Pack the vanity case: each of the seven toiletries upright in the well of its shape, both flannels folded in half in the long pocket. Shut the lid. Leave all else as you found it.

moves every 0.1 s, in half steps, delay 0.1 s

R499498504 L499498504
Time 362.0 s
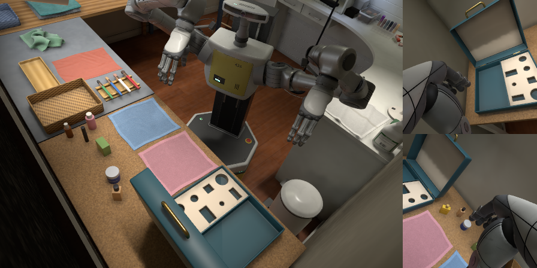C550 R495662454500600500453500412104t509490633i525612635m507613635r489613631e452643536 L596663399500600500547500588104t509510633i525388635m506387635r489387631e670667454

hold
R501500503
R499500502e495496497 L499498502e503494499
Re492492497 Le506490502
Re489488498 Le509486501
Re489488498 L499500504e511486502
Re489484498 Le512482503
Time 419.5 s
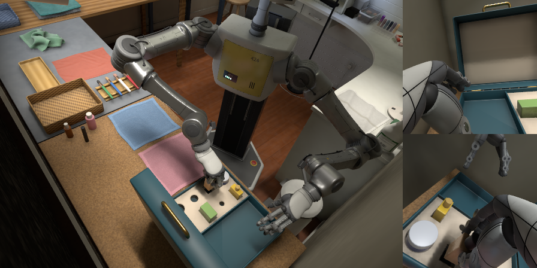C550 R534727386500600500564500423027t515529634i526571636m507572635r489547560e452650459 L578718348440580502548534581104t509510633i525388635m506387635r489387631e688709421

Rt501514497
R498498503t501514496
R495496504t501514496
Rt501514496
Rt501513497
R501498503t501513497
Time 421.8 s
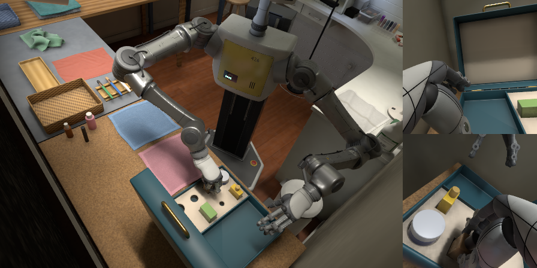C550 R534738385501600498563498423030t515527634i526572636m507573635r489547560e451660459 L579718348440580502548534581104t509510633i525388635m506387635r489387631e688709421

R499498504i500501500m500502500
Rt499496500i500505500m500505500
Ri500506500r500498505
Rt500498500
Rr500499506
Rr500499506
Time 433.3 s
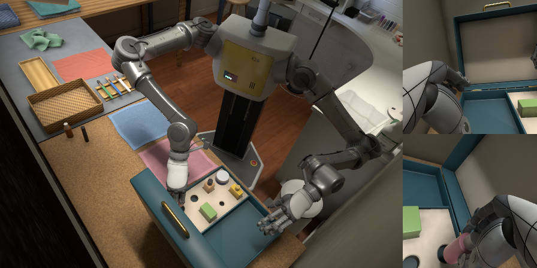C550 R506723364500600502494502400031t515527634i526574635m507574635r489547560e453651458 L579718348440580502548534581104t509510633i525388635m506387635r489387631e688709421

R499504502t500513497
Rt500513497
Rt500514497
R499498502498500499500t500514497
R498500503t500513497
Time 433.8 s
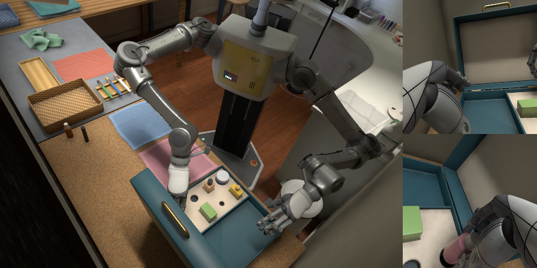C550 R506726362500600501494501400031t515527634i526574635m507574635r489547560e454654457 L579718348440580502548534581104t509510633i525388635m506387635r489387631e689709421

R497510505t500513497
R497522505499500502500t500513497
R498528503t500514497
R498528503t500514497e507516493
R498530503t500513497
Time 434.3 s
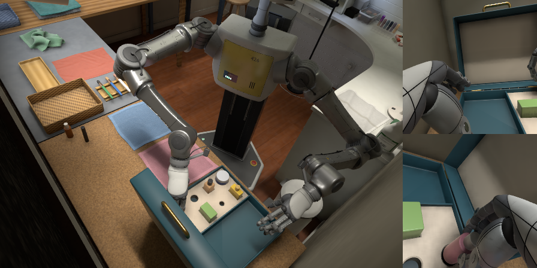C550 R506730362500600500494500400031t515527634i526574635m507574635r489547560e453657457 L579718348440580502548534581104t509510633i525388635m506387635r489387631e689709421

R498532503t499513497
R499522502t499513497
Rt499514497
Rt499514497
Rt499514496
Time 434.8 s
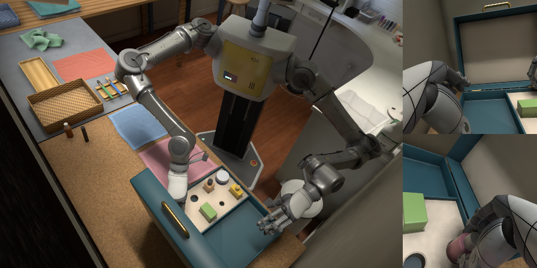C550 R506736362500600500494500400031t515527634i526574635m507573635r489547560e454661456 L579718349440580502548534581104t509510633i525388635m506387635r489387631e689710421

Rt499510497i499496499m500495498
Rt500504500i500499500m500498500
Rt500500501i500501500m500501500
Rt500499500
Ri500501500m500501500
Rt500500499i500501500m500501500
Rt500498500i500503500m500503500
Rt499494500i500507500m500507500r500499503
Ri500506500r500497506
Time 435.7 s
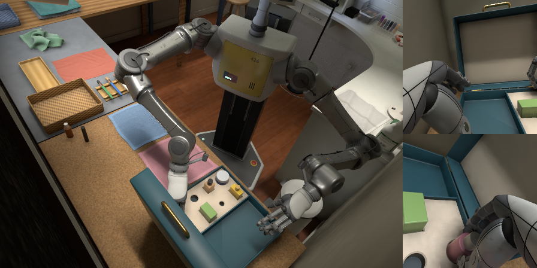C550 R506736362500600500494500400036t514524634i526576635m507576636r489547560e454661456 L579718348440580502548534581104t509510633i525388635m506387635r489387631e689710421

Rt500497500i500503500r500497507
Rr500498507
hold
Rr500500503
hold
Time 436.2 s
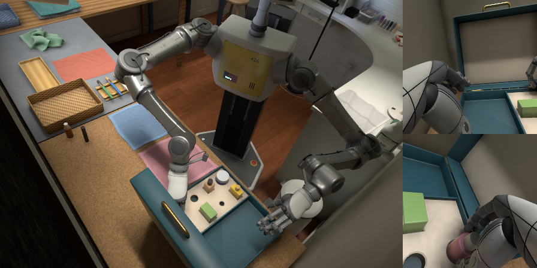C550 R506736362500600500494500400046t513519634i526582635m507582636r489543570e454661456 L579718348440580502548534581104t509510633i525388635m506387635r489387631e689710421

Rr500500501
hold
hold
R498498503
R497498505
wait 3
R501464503
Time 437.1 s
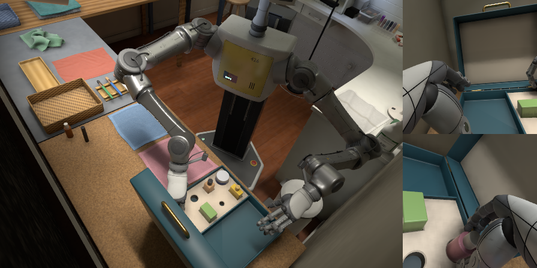C550 R505736363500600500494500400046t513519634i526582635m507582636r489543571e453661457 L579718348440580502548534581104t509510633i525388635m506387635r489387631e689710421

R498432506
R488412526e484438521
R473420552e468440539
R458438578e448452561
R450464594e439470575
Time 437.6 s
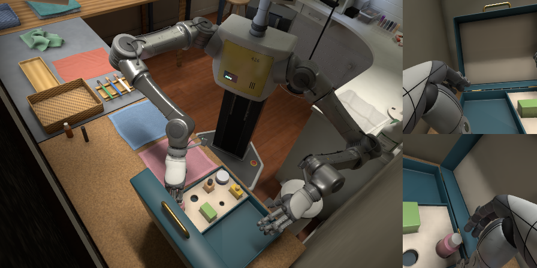C550 R502720369500600499493499400046t513519634i526582635m507582636r489543571e449650461 L579718348440580502548534581104t509510633i525388635m506387635r489387631e689709421

R443480601e438480584
R440488602e442484589
R435492599e446488594
R430496593e450490599
R420498586503504499500e456492600
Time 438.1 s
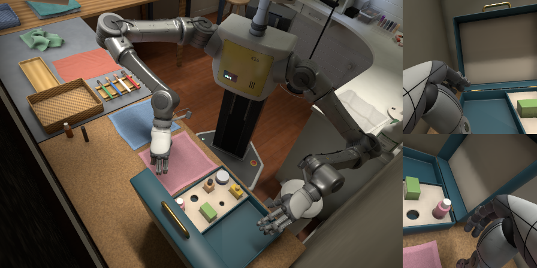C550 R489716391500600499493499400046t513519634i526582635m507582636r489543571e434645484 L578718348440580502548534581104t509510633i525388635m506387635r489387631e689709421

R411500581503508499500e463494600
R407502573500516500500e471494596
R404504566500522500500
R401504560502528501500
R397506555503530499500
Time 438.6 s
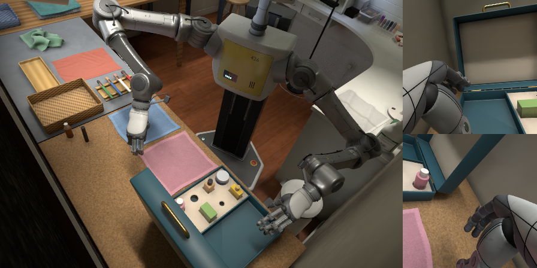C550 R464716412500600499481499402046t513519634i526582635m507582636r489543571e424643510 L578718349440580502548534581104t509510633i525388635m506387635r489387631e688709421

R395506551500532500500
R393508547500534500500
R394506545502534501500e499496552
R394506545502534501500e502492544
R395506544500532500500
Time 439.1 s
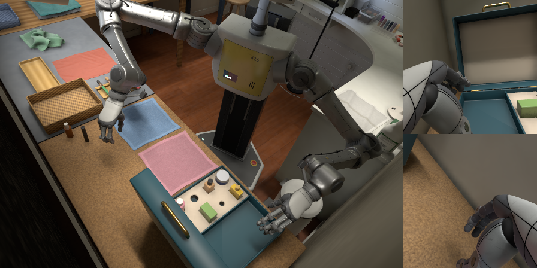C550 R440718423500600500456500410046t513519634i526582635m507582636r489543571e422643528 L578718349440580502548534581104t509510633i525388635m506387635r489387631e688709421

R394508545500532500500
R394508545500528500500
R394506545501524503500
R396506546501516503500
R396506546e505494532
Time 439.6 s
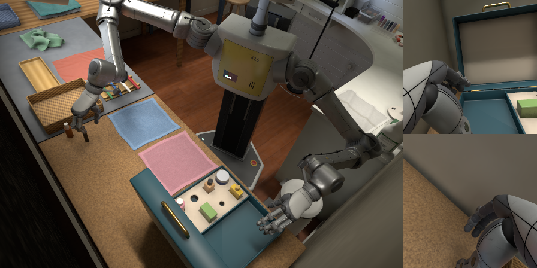C550 R410720435500600500433500425046t513519634i526582635m507582636r489543571e423643540 L578718349440580502548534581104t509510633i525388635m506387635r489387631e688709421

R396506546
R398504546
R412506540
R429502532
R461500520
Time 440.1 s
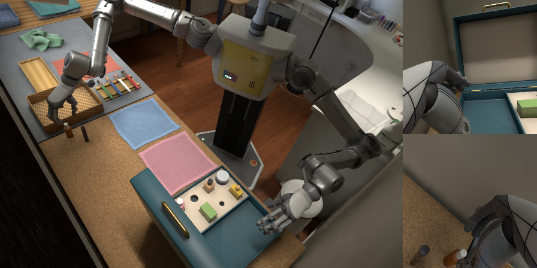C550 R385722446500600500432500426046t513519634i526582635m507582636r489543571e424643546 L578718349440580502548534581104t509510633i525388635m506387635r489387631e688709421

R486498510
hold
hold
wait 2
R503500499
R506500499
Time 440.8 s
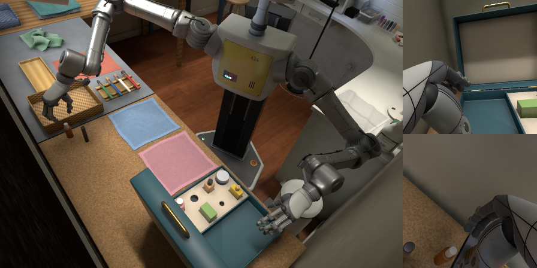C550 R381722448500600500432500426046t513519634i526582635m507582636r489543571e424643547 L578718349440580502548534581104t509510633i525388635m506387635r489387631e688709421

hold
hold
hold
R503522499t500501500i500501501m500499500
R502548497t500505499i500498500m500497499
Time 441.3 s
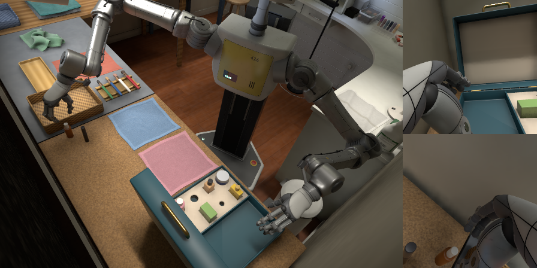C550 R381723447500600500432500426046t513519634i526582635m507582636r489543571e424643547 L578718349440580502548534581104t509510633i525388635m506387635r489387631e688709421

R502564497t500502500i500499500m500498500
R503562499t500502500i500498500e493522478
R503558502t500507499i499496499m500497499r500500498
R502550501498500499500t500499500i500499500m500500499r500500501
R502532501t500498500m500501500r500500501
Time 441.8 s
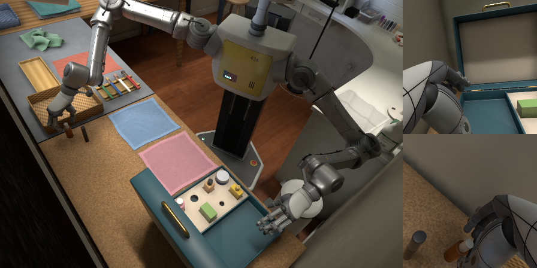C550 R382736447500600500432500426042t514522634i526580635m507580635r489543571e422648543 L578718349440580502548534581104t509510633i525388635m506387635r489387631e688710421

hold
hold
hold
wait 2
R499498502
hold
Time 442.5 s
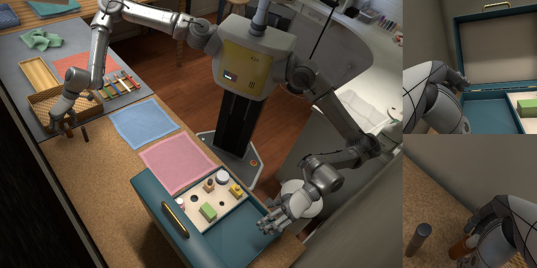C550 R382741446501600500432500426042t514522634i526580635m507580635r489543572e422650542 L578718349440580502548534581104t509510633i525388635m506387635r489387631e688709421

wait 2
Rt500503500i500497500m500497500
Rt501504500i500495500m500495500
Ri500495500
Rt500503500i500495500m500495500
Rt500503500i500495500m500495500
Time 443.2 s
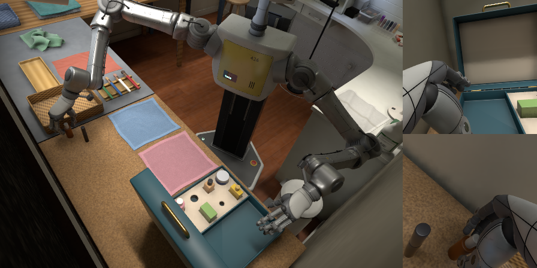C550 R382741446501600500432500426034t514525634i526575635m507576635r489543572e422650542 L578718349440580502548534581104t509510633i525388635m506387635r489387631e688709421

Ri500495500m500495500
Rt500503500i500495500m500495500
Rt500503500i500495500m500495500
Rt501503500i500495500m500495500
Rt500499500i500499500m500499500
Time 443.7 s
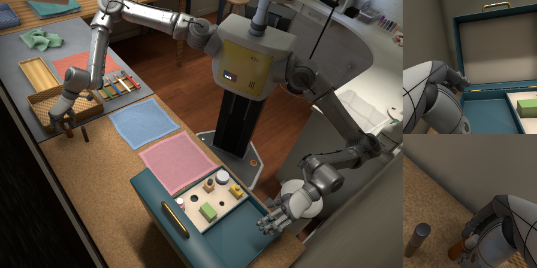C550 R382741446501600500432500426024t515528634i526568636m507568635r489543572e422650542 L578718349440580502548534581104t509510633i525388635m506387635r489387631e688709421

Rt500506499i499498499m500498499r500500499
Rt501512497i499496498m500497498r500500497
Rt501516496i499494498m500494497
Rt501514496i499493498r500500497
Rt501514497i499492498m500493498r500500497
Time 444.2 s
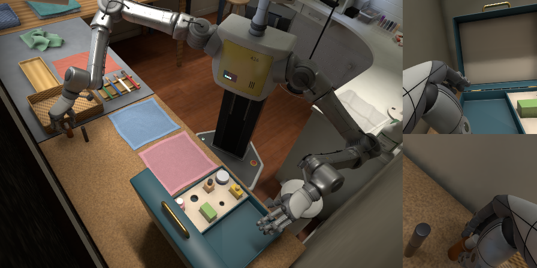C550 R382741446501600500432500426021t515530634i526567635m507567635r489543569e422650542 L578718349440580502548534581104t509510633i525388635m506387635r489387631e688709421

Rt501513497r500500497
Rt501513497r500500497
Rt501514496r500501497
Rt501514496r500501497
R502480501t501514496r500501497
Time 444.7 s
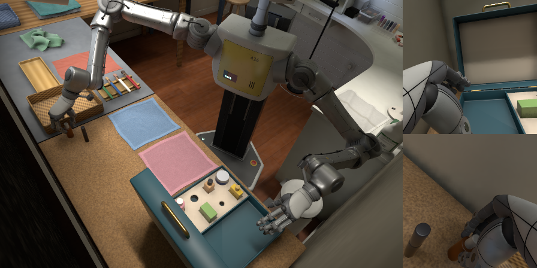C550 R382741446501600500432500426021t515530634i526566635m507567635r489544564e422650542 L578718349440580502548534581104t509510633i525388635m506387635r489387631e688709421

R503450502t501514497
R507416500t501514497r500501498
R515392495500498500500t501514497m499493497
R528388487500494500500t501514496r500502499
R546394477502492501500t501514496
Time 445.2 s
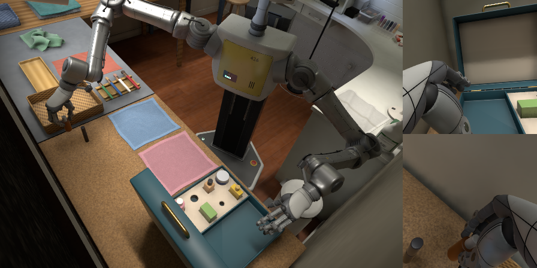C550 R383727446500600499433500426021t515530634i526566635m507567635r489545561e424645546 L578718349440580502548534581104t509510633i525388635m506387635r489387631e688709421

R565414466502492501500t501514496e506470494
R586438456500490500500t501514496e502478479
R598466449501490498500t501514496e498488467
R603490448501490498500t501514496e494498458
R604502446500490500500t501514496e492502450
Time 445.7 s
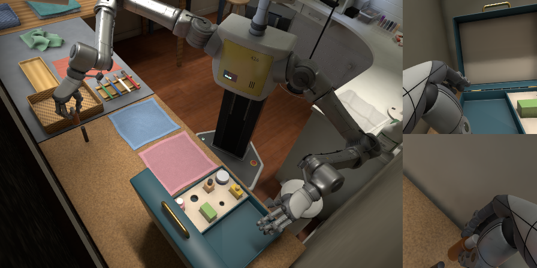C550 R400708437500600500439500421020t515530634i526567636m506567635r489547560e425638545 L578718349440580502548534581104t509510633i525388635m506387635r489387631e688709421

R604508446500488500500t501514496
R604510446500488500500t501514496
R604512446498488499500t501514496
R606512448499488497500t501514496
R606510448501488498500t501514497e501504422
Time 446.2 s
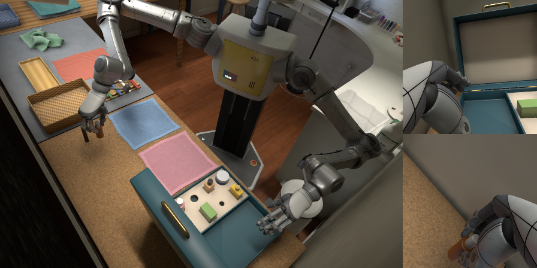C550 R427710423500600500447500416020t515530634i526567636m506567635r489547560e423640531 L578718349440580502548534581104t509510633i525388635m506387635r489387631e688709421

R604508446500488500500t501514497e505504415
R604508446498488499500t501514496e509508413
R603510448498488499500t501514496m500494497e513512411
R603510448498488499500t501514496e518514407
R603510448500488500500t501514496e524512406
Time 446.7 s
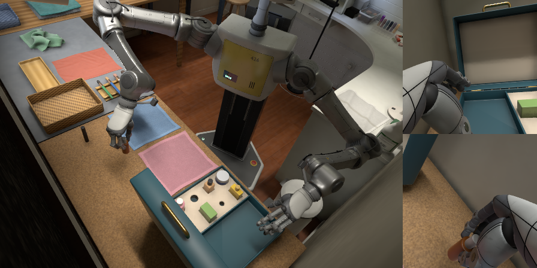C550 R454713409500600500456500410020t515530634i526567636m506567635r489547560e425642510 L578718348440580502548534581104t509510633i525388635m506387635r489387631e688709421

R603510448500488500500t501514497e530512403
R603510448500488500500t501514497
R603508448498488499500t501514497
R605510449498490499500t501514496
R603510448498490499500t501514496e554514406
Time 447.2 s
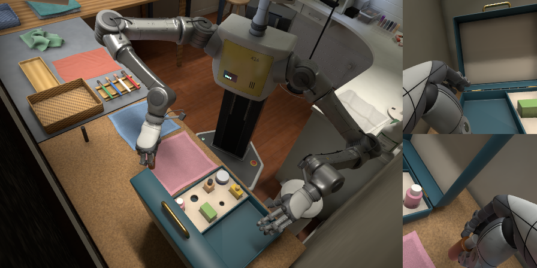C550 R480717395500600500465500406020t515530634i526567636m507567635r489547560e432645486 L579718348440580502548534581104t509510633i525388635m506387635r489387631e688709421

R603510448498490499500t501514496e559512410
R603512448498490499500t501514496e563512415
R602516450500492500500t501514496
R599520450500492500500t501514496m500494498
R583530457498494499500t501514497
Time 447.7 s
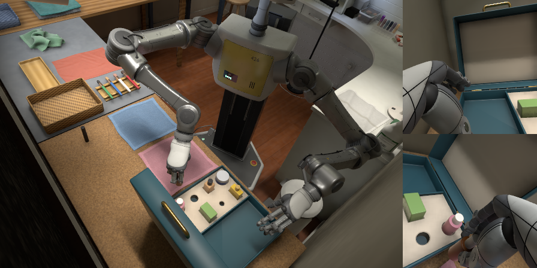C550 R507720381500600501473501404020t515530634i526567636m507567635r489547560e448648463 L579718348440580502548534581104t509510633i525388635m506387635r489387631e688709421

R556546472t501514497
R527544489t501514496e526536474
R508524498t501514496
Rt501514496
Rt501514496
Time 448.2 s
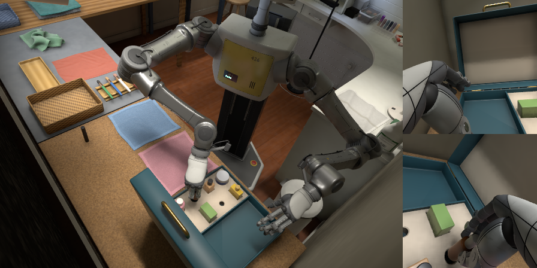C550 R520729374500600500476501403020t515530634i526567636m507567635r489547560e458655453 L578718348440580502548534581104t509510633i525388635m506387635r489387631e688709421

Rt501514496
Rt501514496
R498498503t501513496
R497498505t501513496
Rt501514496
Rt501514497
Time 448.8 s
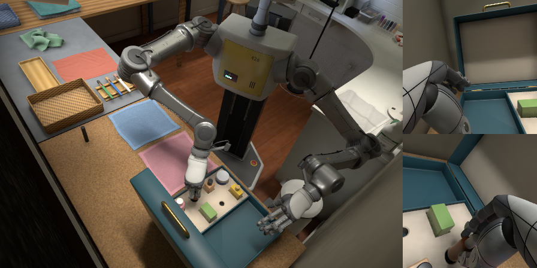C550 R520729374501600500476500403020t515530634i526567636m507567635r489547560e457656453 L579718348440580502548534581104t509510633i525388635m506387635r489387631e688709422

Rt501514497
Rt501514497
R498500503499500502500t501514496
R498510503498500503500t501514496
R498520503495500504500t501514496
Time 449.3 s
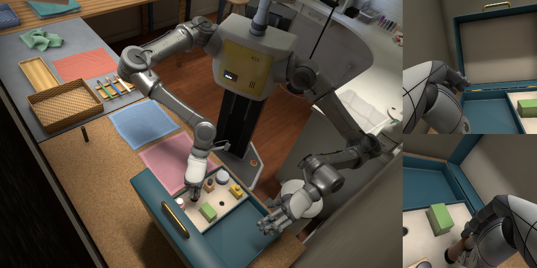C550 R520729374500600500476500403020t515530634i526567636m507567635r489547560e457656453 L579718348440580502548534581104t509510633i525388635m506387635r489387631e688709422

R498524503t501514496
R499524504t501514496
R501528503t501514496
R501532503t500513496
R498522503t500513496
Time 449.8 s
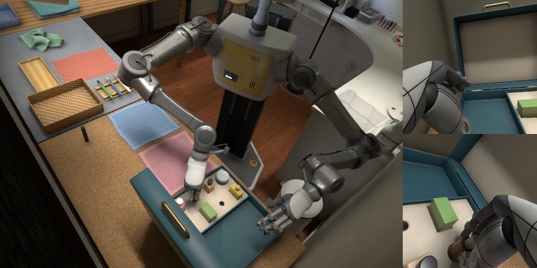C550 R520735374498600498476498403020t515530634i526567636m507567635r489547560e458661453 L579718348440580502548534581104t509510633i525388635m506387635r489387631e688709422

Rt501514496
R499498502t501514497
R501498503t501514497
Rt501514497
Rt501514496
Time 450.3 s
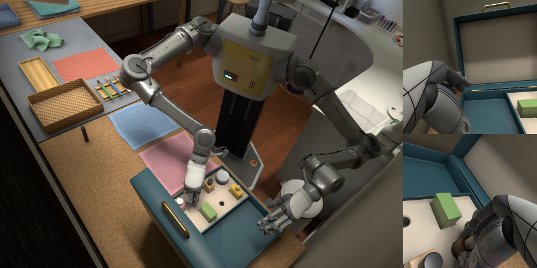C550 R520739374499600498476498403020t515530634i526567636m507567635r489547560e458664453 L579718348440580502548534581104t509510633i525388635m506387635r489387631e688709422

Rt500507498i499496499m500497499
Rt500500499i500499500m500499500
Rt500499500i500501500m500501500
hold
Rt500500501i500501500m500501500
Rt500499500i500502500m500502500
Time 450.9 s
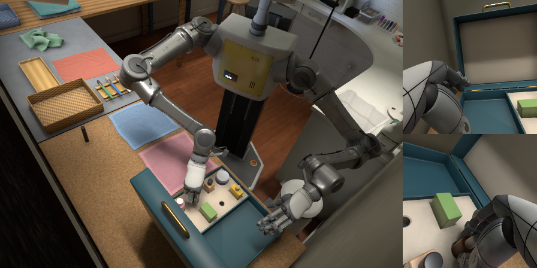C550 R520739374499600498476498403024t515528634i526568636m507568636r489547560e458663453 L579718348440580502548534581104t509510633i525388635m506387635r489387631e688709422

Rt499496500i500506500m500506500
Rt499494500i499509500m500508500r500498505
Rt499496500i499507500
Rt500499500r500499506
Rt500502500r500499506
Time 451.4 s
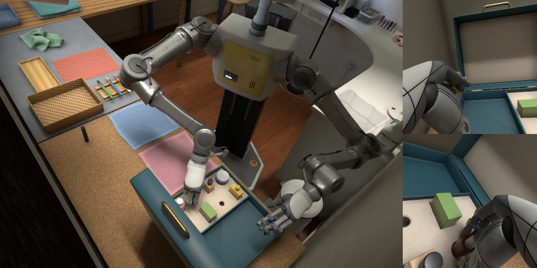C550 R520739374499600498476498403038t514523634i526577636m507577636r489545565e458664453 L579718348440580502548534581104t509510633i525388635m506387635r489387631e688709422

Rr500499505
Ri500499500
Rr500499502
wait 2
R499464502e500470500
R494430506e497444505
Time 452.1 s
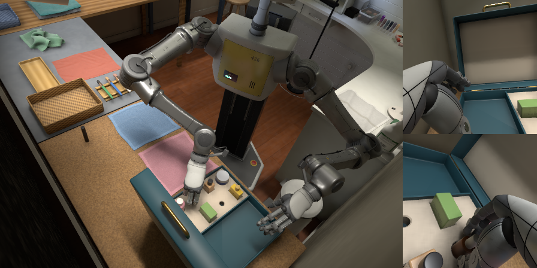C550 R520739374499600498476498403036t514525634i525576636m507577636r489543571e458664453 L579718348440580502548534581104t509510633i525388635m506387635r489387631e688709422

R471416519
R444428535500502500500
R416450548500504500500
R402474558503508499500e434476572
R396488561503510499500e434482579
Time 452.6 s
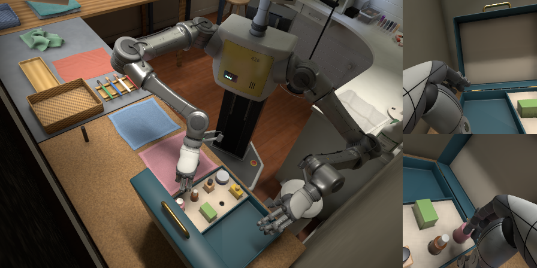C550 R512723378498600497475497403036t514525634i525576636m507577636r489543571e449651462 L579718348440580502548534581104t509510633i525388635m506387635r489387631e688709421

R396490561502510501500e435486584
R396492561500510500500e444486585
R397492562501510498500
R397492562503510499500
R396492561503512499500
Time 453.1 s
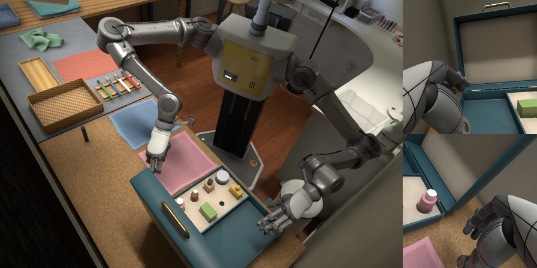C550 R483720395499600498466498406036t514525634i525576636m507577636r489543571e433647484 L579718348440580502548534581104t509510633i525388635m506387635r489387631e689709421

R396492561502512501500
R396492561500512500500e473486592
R396492561500512500500e479484591
R398490560500512500500e485484588
R398492560503512499500
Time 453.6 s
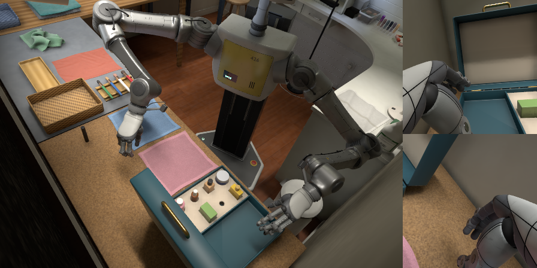C550 R456718410499600499457498410036t514525634i525576636m507577636r489543571e424644509 L578718348440580502548534581104t509510633i525388635m506387635r489387631e689709421

R397492559503512499500
R397492559500512500500
R396490561500512500500
R397492562500512500500
R398492560502510501500e506486564
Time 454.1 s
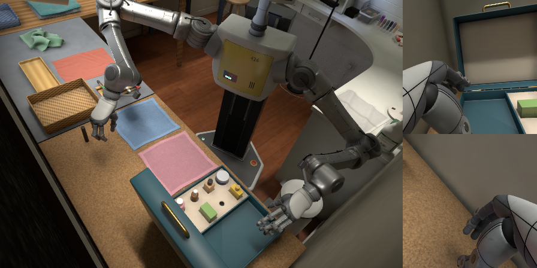C550 R430717425500600499447499415036t514525634i525576636m507577636r489543571e423642531 L578718349440580502548534581104t509510633i525388635m506387635r489387631e689709421

R398496560502510501500e508488553
R401500557500508500500e508492546
R415514549500506500500
R437522538500504500500
R466518523
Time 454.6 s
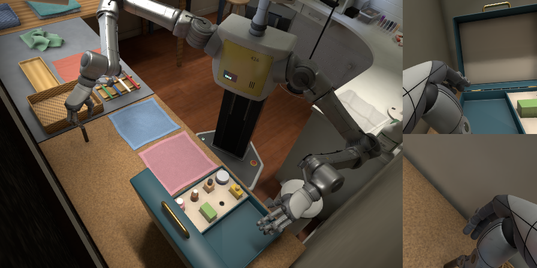C550 R405717439500600500441500419036t514525634i525576636m507577636r489543571e425640546 L578718349440580502548534581104t509510633i525388635m506387635r489387631e688709421

hold
hold
hold
hold
hold
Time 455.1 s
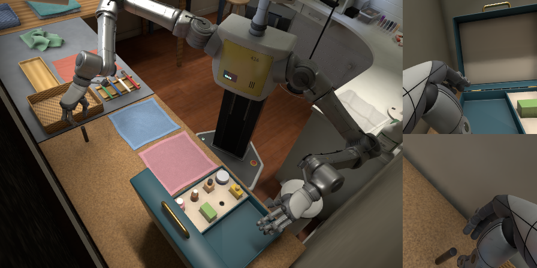C550 R400719442500600500440500420036t514525634i525576636m507577636r489543571e425641547 L578718349440580502548534581104t509510633i525388635m506387635r489387631e688709421

R503500499
R506498499
R504498501
hold
hold
R502520501t500502499i500498499m500498499
